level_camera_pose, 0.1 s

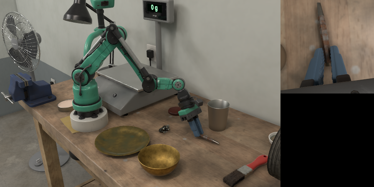R 172 550 909, 33 88 -33, -72 1 -70, 10. Camera 571, -2 40 92, 100 5 0
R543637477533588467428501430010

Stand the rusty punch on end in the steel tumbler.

R544632478534590471423508436006
